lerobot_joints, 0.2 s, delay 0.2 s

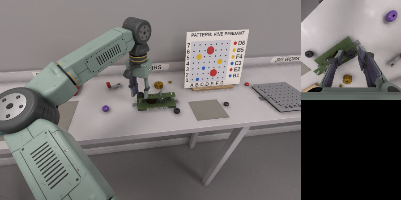R joints -55 103 73 97 75 105 161, 719 40 70, 0 0 -100, 46 89 0, 42. Torso joints 556. Camera 240 0 444, 76 0 -66, -1 -100 0
{"j1.pos": -54.6, "j2.pos": 103.1, "j3.pos": 73.3, "j4.pos": 96.8, "j5.pos": 74.6, "j6.pos": 104.8, "j7.pos": 161.0, "grip.pos": 35, "t1.pos": 556.5}

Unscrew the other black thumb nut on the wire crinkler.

{"j1.pos": -54.6, "j2.pos": 103.1, "j3.pos": 73.3, "j4.pos": 96.8, "j5.pos": 74.6, "j6.pos": 104.8, "j7.pos": 161.0, "grip.pos": 0, "t1.pos": 556.5}
